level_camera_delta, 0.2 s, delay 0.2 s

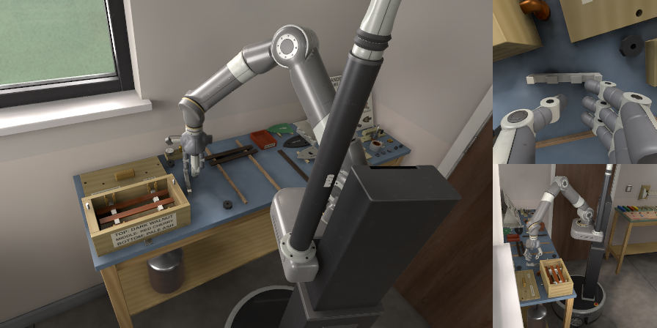R -118 803 925, 0 100 0, -20 0 98, 22, tips 0 -24 176, 30 24 179, 0 22 178, -30 22 178. Base. Camera 866, 7 63 77, 99 -11 0

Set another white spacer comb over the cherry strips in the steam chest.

R494496495501535498501t500500500i500499500m500500500r500500500 B500500500
